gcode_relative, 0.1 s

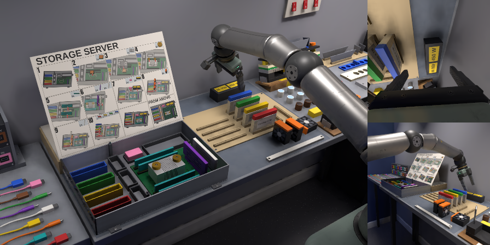R 807 -102 92, 19 -40 -90, 98 12 15, 108. Camera -227 790 825, 68 -46 -57, -53 -85 4

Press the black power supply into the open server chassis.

G91 G1 X0.2 Y-0.2 Z-7.3
